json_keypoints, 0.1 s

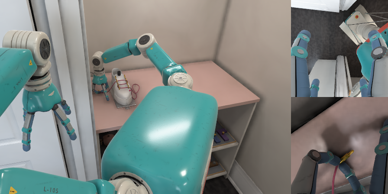R 552 -441 2, 0 1 -100, -54 -84 -1, 2, tips 0 -7 112, 92 0 112, 0 8 112, -95 0 110. L 282 190 353, -1 0 -100, 0 -100 0, 126, tips 0 73 123, 73 0 123, 0 -73 123, -73 0 123. Base. Camera -97 507 761, 30 -77 -57, -92 -39 5
{"right": {"points": [551.5, -442.3, 121.9, 557.8, -432.1, 2.0, 545.9, -450.6, 1.8], "thumb": [0.0, -7.5, 111.5], "index": [92.3, 0.0, 112.0], "middle": [0.0, 7.9, 111.7], "ring": [-95.1, 0.0, 109.6]}, "left": {"points": [283.3, 190.9, 473.2, 282.3, 117.4, 353.5, 282.2, 263.5, 352.9], "thumb": [0.0, 72.7, 123.1], "index": [72.8, 0.0, 123.1], "middle": [0.0, -72.8, 123.1], "ring": [-72.8, 0.0, 123.1]}, "base": [0.0, 0.0, 0.000]}

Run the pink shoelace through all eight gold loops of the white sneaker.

{"right": {"points": [548.8, -440.5, 145.3, 557.8, -433.2, 25.5, 546.1, -449.4, 25.3], "thumb": [0.0, -2.6, 108.1], "index": [89.3, 0.0, 115.0], "middle": [0.0, 0.5, 106.5], "ring": [-90.2, 0.0, 113.6]}, "left": {"points": [283.1, 191.0, 473.3, 282.0, 117.5, 353.6, 282.0, 263.6, 353.0]}, "base": [-0.2, 0.0, 0.000]}
